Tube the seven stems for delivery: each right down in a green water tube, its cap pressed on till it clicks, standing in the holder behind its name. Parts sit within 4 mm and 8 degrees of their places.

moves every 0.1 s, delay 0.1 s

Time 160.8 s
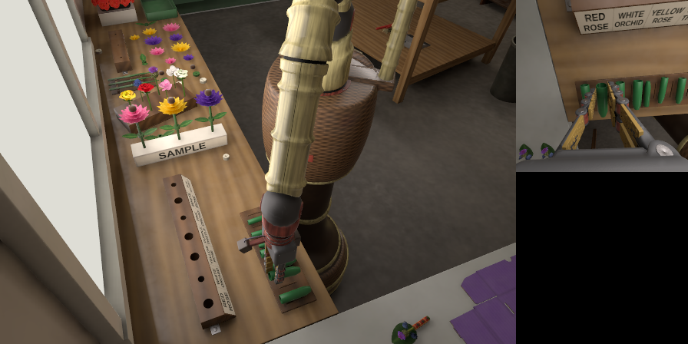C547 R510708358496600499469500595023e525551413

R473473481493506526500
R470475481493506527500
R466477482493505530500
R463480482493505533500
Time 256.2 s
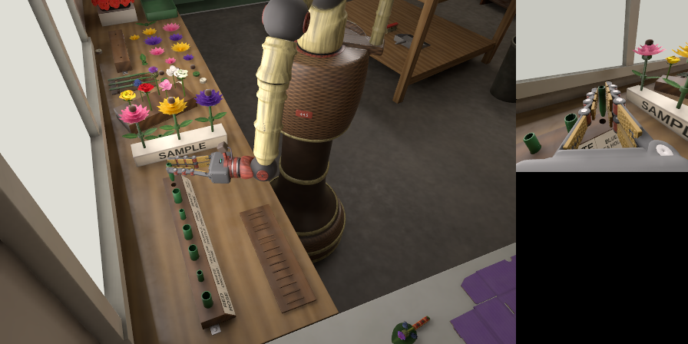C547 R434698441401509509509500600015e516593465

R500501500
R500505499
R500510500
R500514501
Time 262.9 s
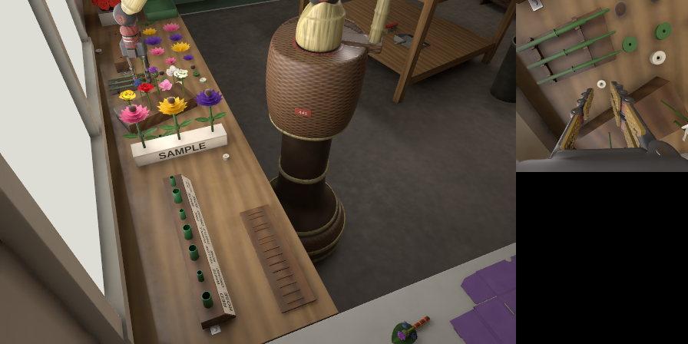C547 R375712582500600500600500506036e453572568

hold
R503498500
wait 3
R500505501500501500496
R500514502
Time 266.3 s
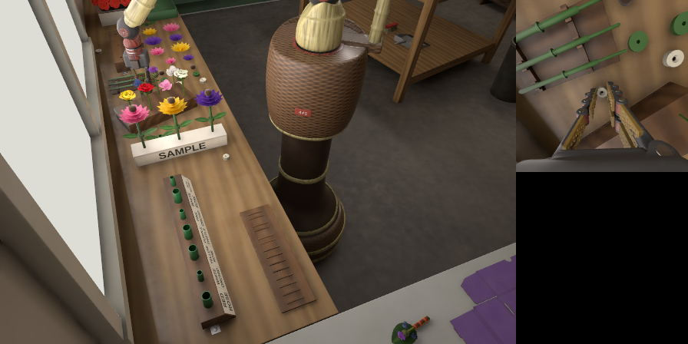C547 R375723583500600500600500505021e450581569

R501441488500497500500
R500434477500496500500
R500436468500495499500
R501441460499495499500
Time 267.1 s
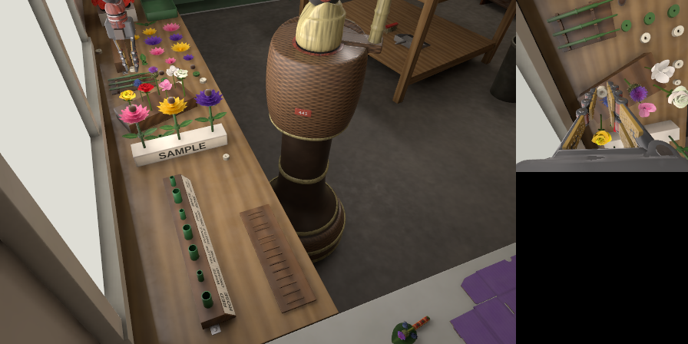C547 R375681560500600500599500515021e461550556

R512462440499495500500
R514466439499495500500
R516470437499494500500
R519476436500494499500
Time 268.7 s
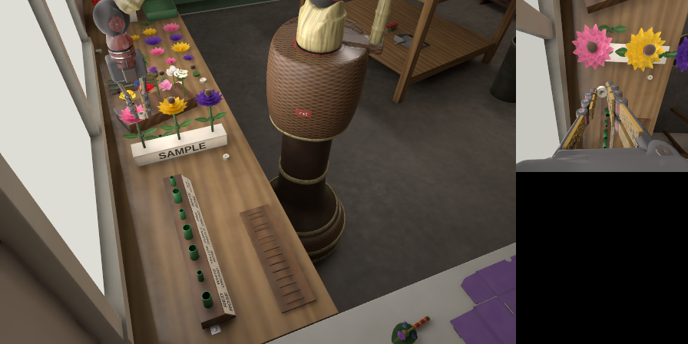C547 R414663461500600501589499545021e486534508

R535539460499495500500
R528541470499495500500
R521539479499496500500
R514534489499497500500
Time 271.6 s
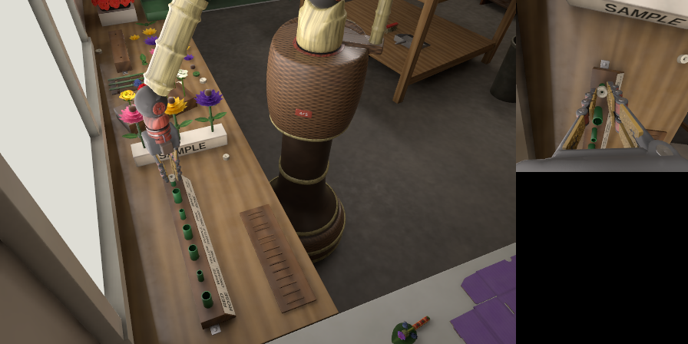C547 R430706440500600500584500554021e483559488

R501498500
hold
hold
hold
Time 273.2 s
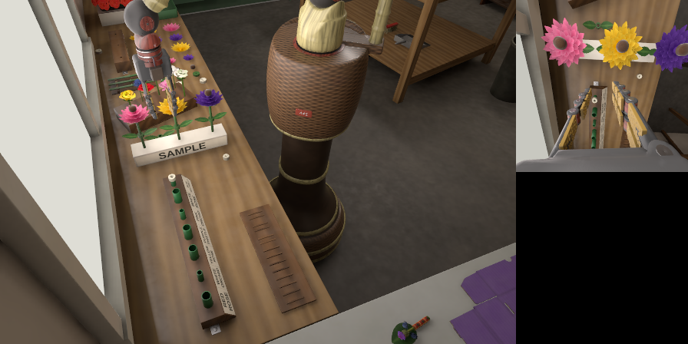C547 R426663472500600499590501543044e494527513

R494478567501506500500
R493482569501505500500
R492487569501505499500
R492491569501505499500
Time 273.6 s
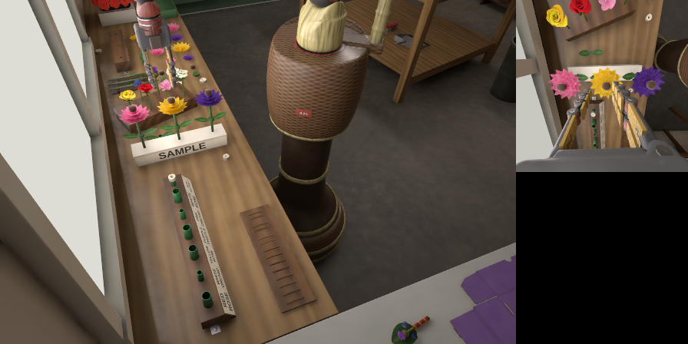C547 R423655498499600499593501537044e498519527

R493496570501505500500
R493499570502505500500
R493504570502506500500
R493507570501506500500
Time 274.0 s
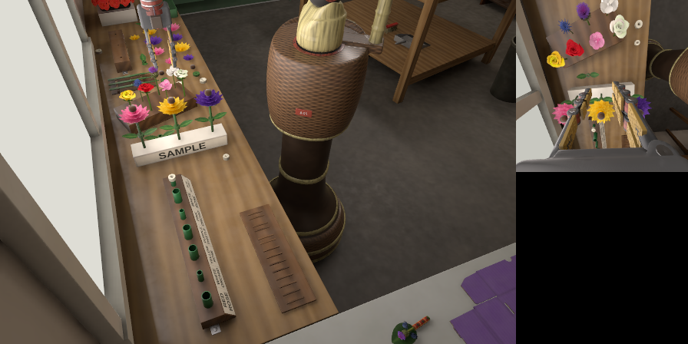C547 R420654525500600499595500530044e498517539

R493513569501505500500
R493516568501505500500
R493522566501505500500
R493526565501505500500
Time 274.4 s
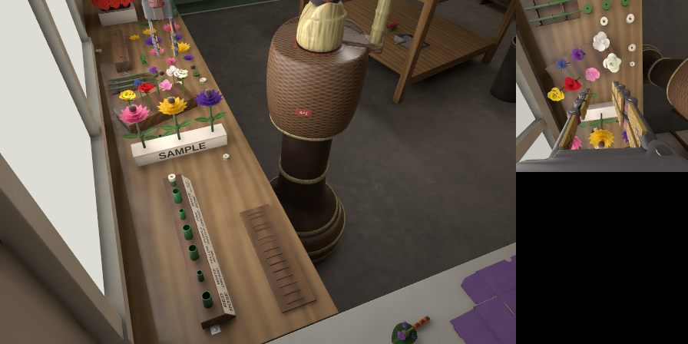C547 R416660552500600499597500523044e494519550

R494531563501505500500
R494535561501506501500
R494540557501506501500
R495544553502505501500
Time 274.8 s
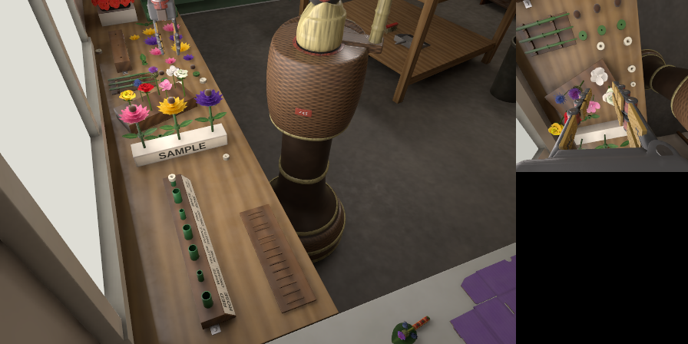C547 R413671573501600499599500517044e485527562

R496549547502505500500
R497553540501504500500
R498552530501504501500
R499547521501504501500
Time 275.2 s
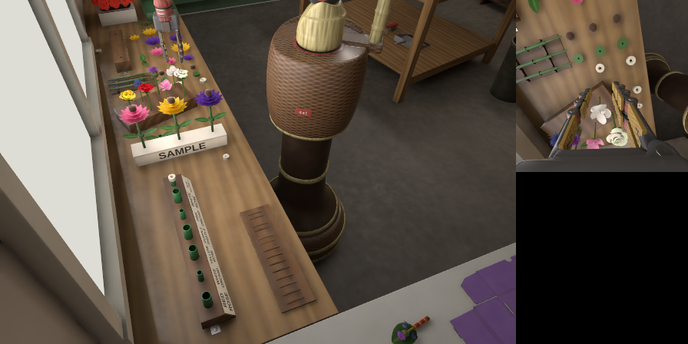C547 R410692593501600499600499510044e475540573

R500538513501503501500
R501531508
R501523504501501501500
R502516502
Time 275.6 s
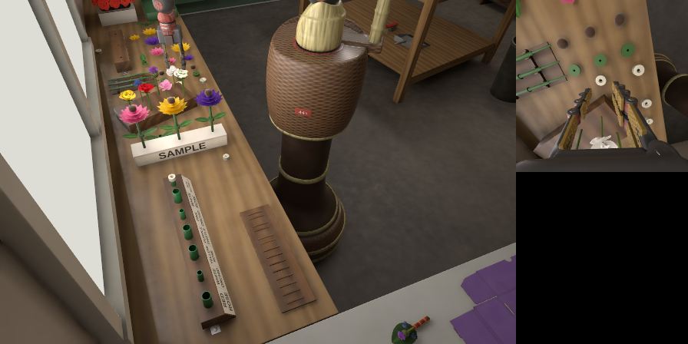C547 R409707598500600500600500506044e469552579

R501508501
hold
hold
hold
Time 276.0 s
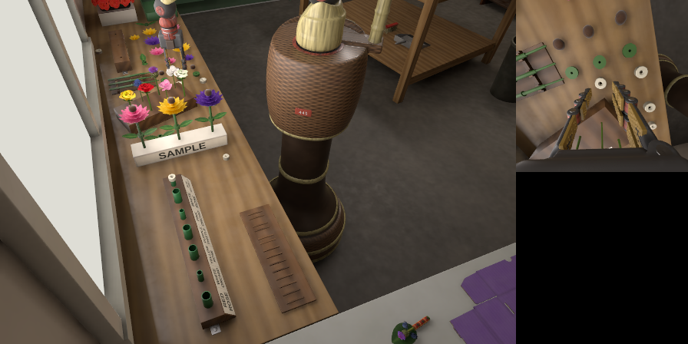C547 R410711599500600500600500506044e467556579

R500506501500501500496
R499515502
R500524503
R499525503
R500522502
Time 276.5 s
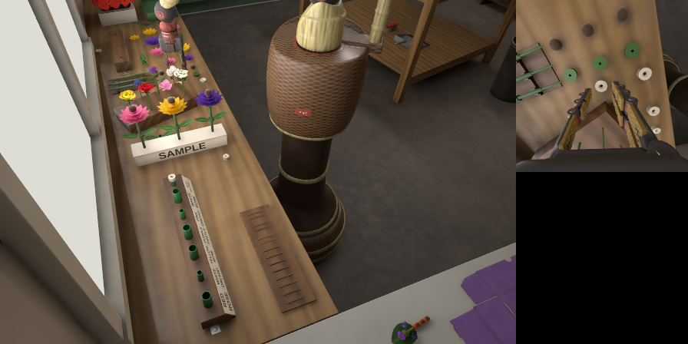C547 R409717599500600500600500505044e465561580

R501516500
R502507500
hold
R501498500
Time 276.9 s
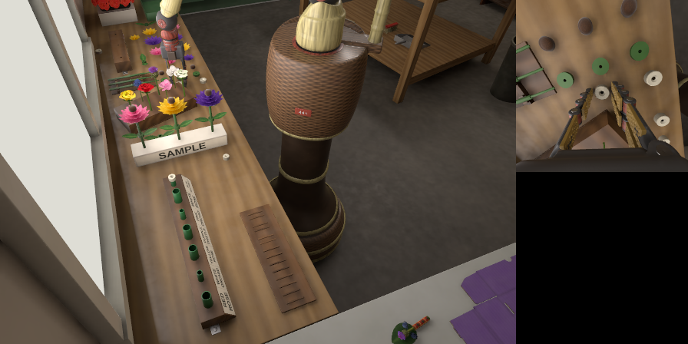C547 R409724600500600500600500505040e463567581

R501499500500500500481
hold
hold
hold
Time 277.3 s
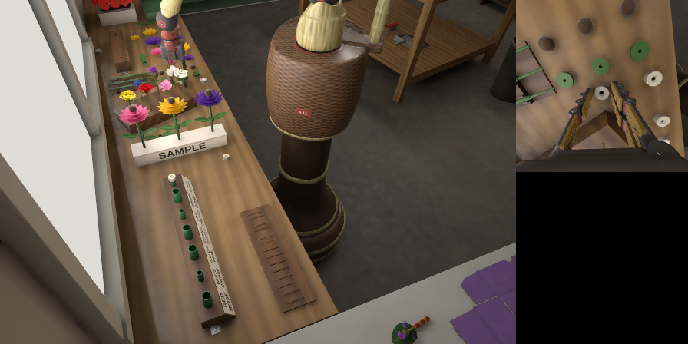C547 R409724600500600500600500505040e463567581

hold
hold
hold
hold
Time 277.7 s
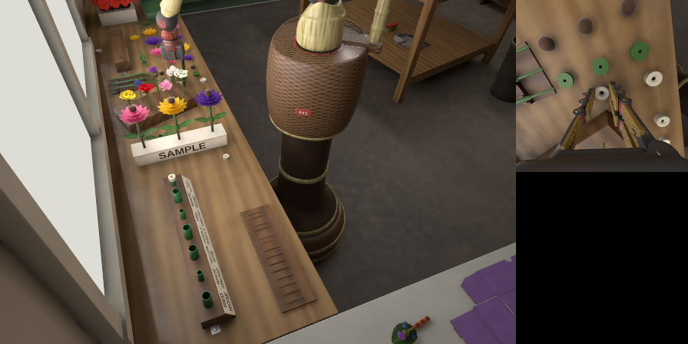C547 R409724600500600500600500505030e463567581

hold
hold
R501486500
R502473499
R503454497500499501500
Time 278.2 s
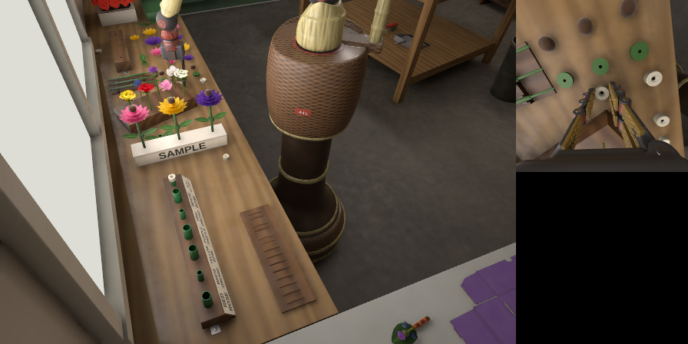C547 R409724600500600500600500505029e463566581

R509443493499498500500
R513435488499497500500
R518435481500497499500
R523439474500497499500
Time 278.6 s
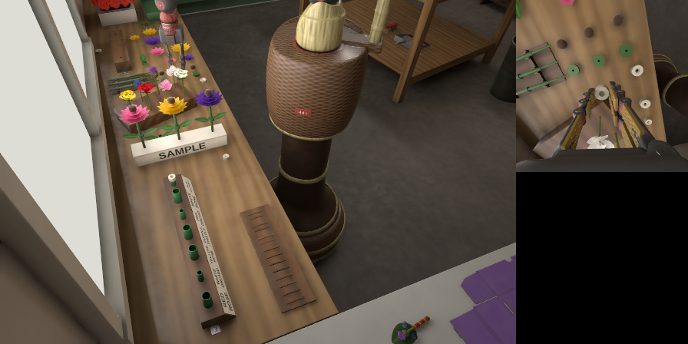C547 R412703597499600500600501507029e471548578

R526443467500497499500
R528450460499497499500
R528455455499496499500
R529461450499496499500
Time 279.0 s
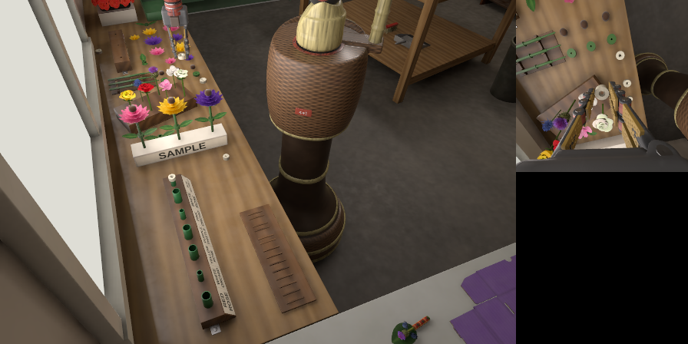C547 R421680585499600501599501511029e486529568

R528465446499497499500
R526471442499497499500
R524475440499496499500
R522480437499496499500
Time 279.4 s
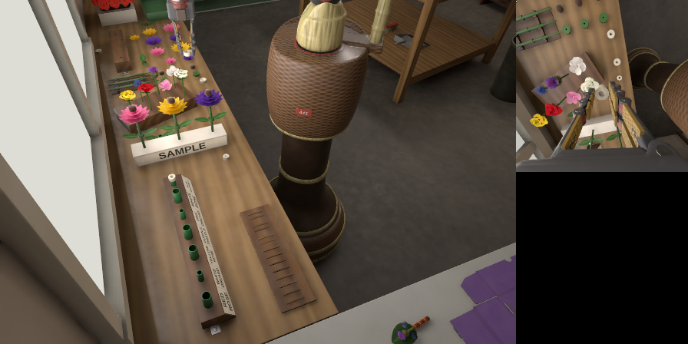C547 R432666564499600501599501516029e500517556

R520483435499497499500
R517488434499497499500
R515491433499497499500
R513494432498497499500
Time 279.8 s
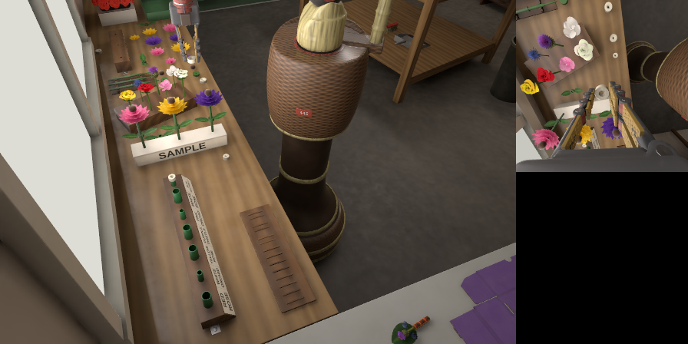C547 R440660539499600501598500521029e509512546

R511497431498497500500
R509501431498497500500
R506503431499497500500
R504505431499497500500
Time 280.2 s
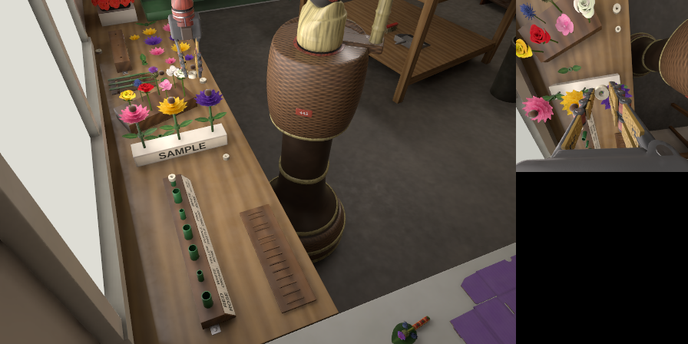C547 R444659511499600501597500525029e510512535

R503507431499497500500
R501510431498497500500
R499512432498497500500
R497514432498497500500
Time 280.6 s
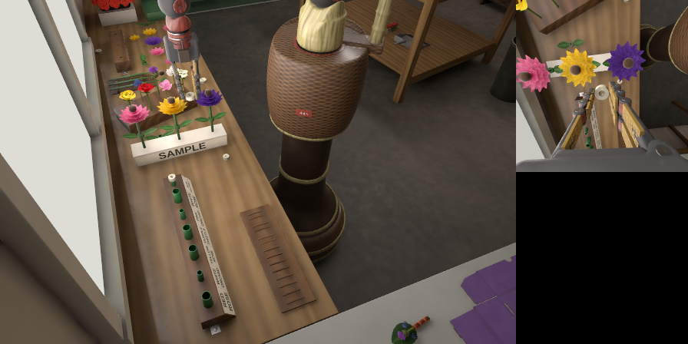C547 R445662484500600501596500529029e507517522

R496516433499497500500
R495519434499497500500
R493522435499497500500
R492525437498497500500
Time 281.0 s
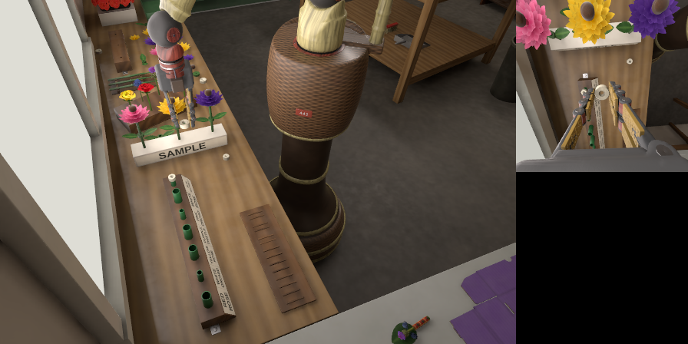C547 R443669457500600501595499532029e500527506

R492527441498497501500
R492527450498497501500
R493526460499498501500
R495524472499498501500
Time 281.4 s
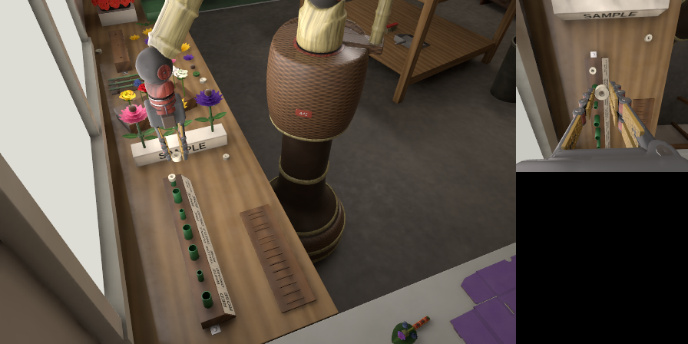C547 R439679434500600501593499536029e495541491

R497521481
R499517490499499500500
R500512494499499500500
R500506498
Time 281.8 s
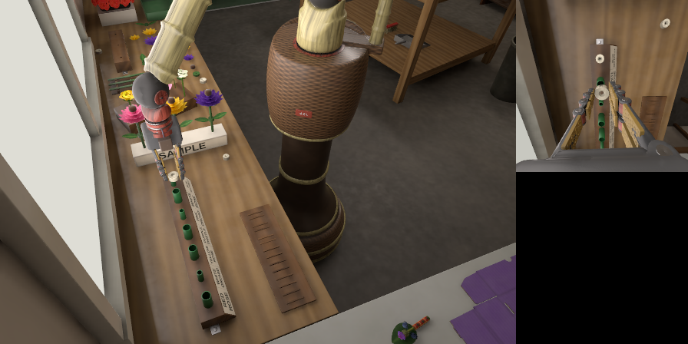C547 R437687425500600501592500538029e492550484

hold
R501498500
hold
hold
R501509502
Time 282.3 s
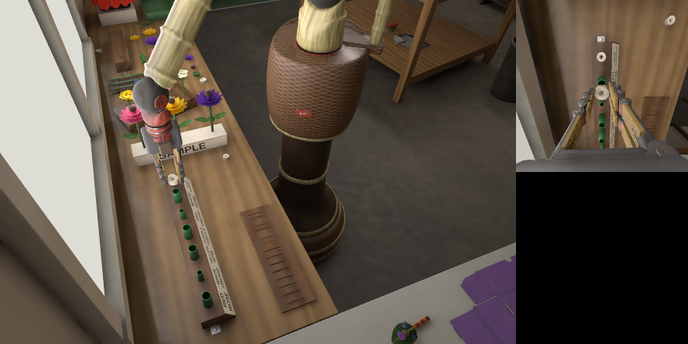C547 R437690424500600500592500539029e491552483

R500519502
R501527503
R500524501
R501518502
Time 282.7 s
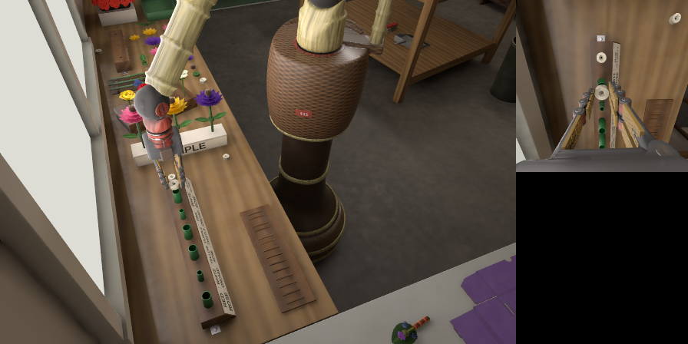C547 R437697424500600500592500539029e489556482

R502511502
R502506501
R502505501
R501503500
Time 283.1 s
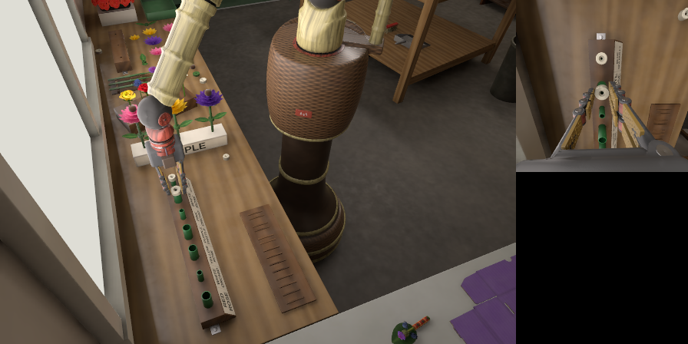C547 R437703425500600500592500539029e488560481

hold
hold
R501498501
hold
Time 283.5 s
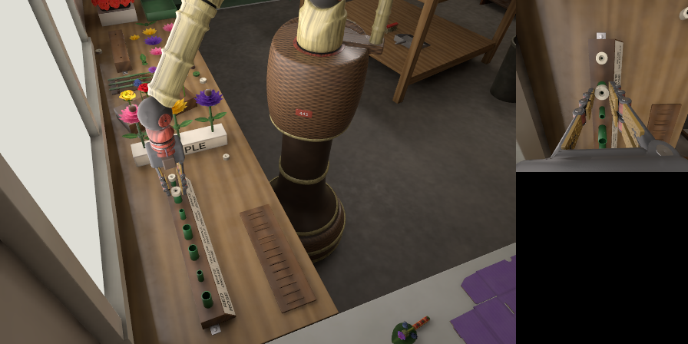C547 R437704425500600500592500539029e488561480

hold
hold
R502498501500500500513
hold
hold
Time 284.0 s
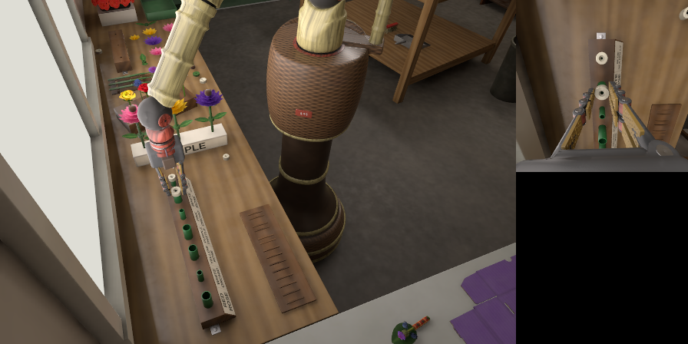C547 R437704425500600500592500539029e488561480

hold
hold
hold
hold
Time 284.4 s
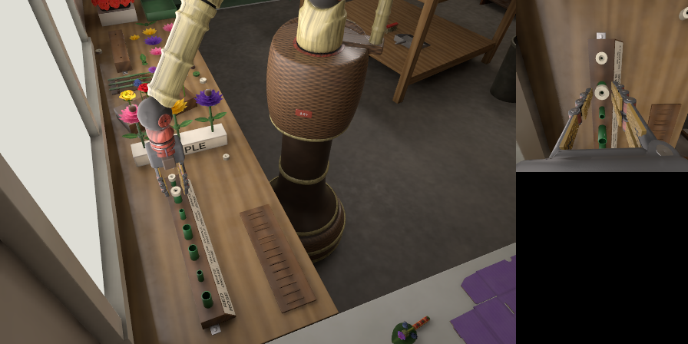C547 R437704425500600500592500539043e488561480

R501490501
R501479502
R501461509
R502447519
